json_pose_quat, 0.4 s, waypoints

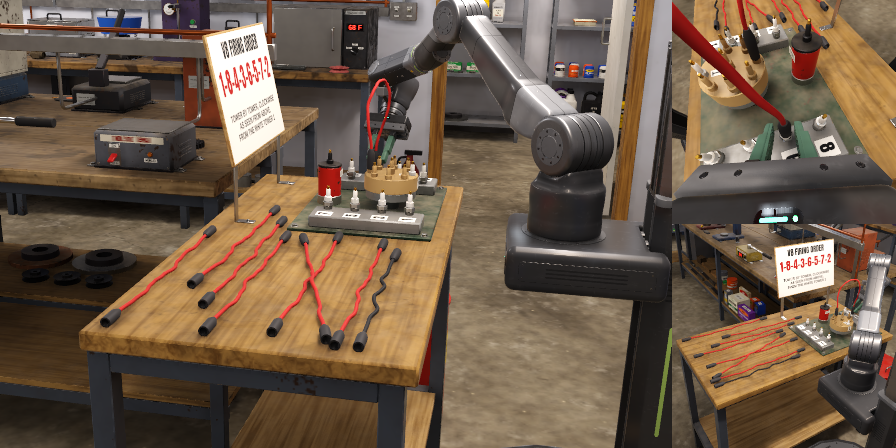R 508 -412 95, 16 68 -72, 97 -24 0, 28. Base. Camera 190 1677 576, 19 -94 -30, -98 -20 2
{"arm": {"position": [0.508, -0.412, 0.095], "rotation": [0.233, -0.728, -0.572, -0.296], "gripper": 0.028}, "base": [0.000, 0.000, 0.000]}

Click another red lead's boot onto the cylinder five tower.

{"arm": {"position": [0.496, -0.431, 0.117], "rotation": [0.227, -0.753, -0.547, -0.286]}}
